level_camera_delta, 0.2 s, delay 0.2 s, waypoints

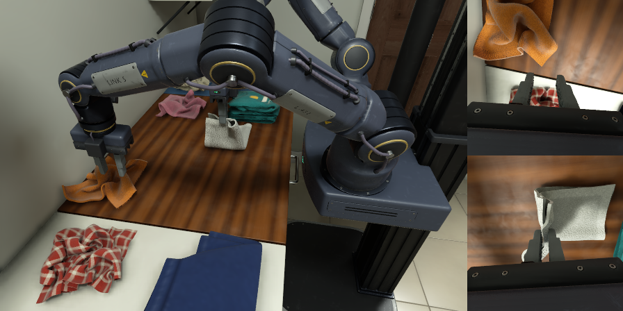R -43 436 764, -1 100 -6, 20 6 98, 9. L -297 422 511, -9 99 8, 99 10 -9, 34. Base. Camera 1349, -2 61 80, 100 3 0

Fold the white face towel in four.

R510508548488500502496 L500500499 B499500500
